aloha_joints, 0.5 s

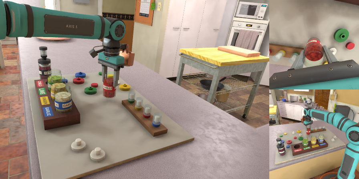R joints -21 -1 95 0 85 -6, 615 209 109, 0 0 -100, -44 90 0, 57. Camera 345 -563 432, 42 82 -40, 90 -42 9
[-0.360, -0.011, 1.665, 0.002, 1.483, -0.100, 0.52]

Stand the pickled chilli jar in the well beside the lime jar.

[-0.587, -0.049, 1.646, -0.004, 1.543, 0.437, 0.43]
